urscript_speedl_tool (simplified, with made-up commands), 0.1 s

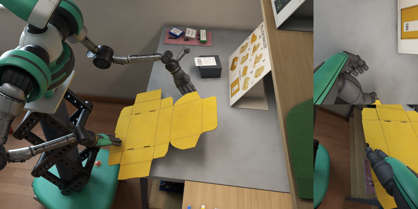R -270 1224 951, -7 99 -9, 64 11 76, 29, tips 55 104 74, 27 143 97, 5 152 105, -18 145 97, -39 121 88. L 182 1112 1238, 54 29 -79, -20 -87 -46, 54, tips 15 -12 124, 21 -81 125, 4 -82 125, -13 -82 122, -27 -84 109. Base. Camera 2000, -1 70 72, 100 1 0

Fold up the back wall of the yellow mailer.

right: speedl(in_tool([0.000, 0.000, 0.000, 0.00, 0.00, 0.00]), a=5)
right: rq_move(180)
right: set_thumb([0.000, 0.000, 0.000])
right: set_index([0.000, 0.000, 0.000])
right: set_middle([0.000, 0.000, 0.000])
right: set_ring([0.000, 0.000, 0.000])
right: set_little([0.000, 0.000, 0.000])
left: speedl(in_tool([-0.091, 0.127, 0.044, -0.16, -0.21, -0.12]), a=5)
left: rq_move(138)
left: set_thumb([0.000, 0.000, 0.000])
left: set_index([0.000, 0.000, 0.000])
left: set_middle([0.000, 0.000, 0.000])
left: set_ring([0.000, 0.000, 0.000])
left: set_little([0.000, 0.000, 0.000])
set_base([0.000, 0.000, 0.00])
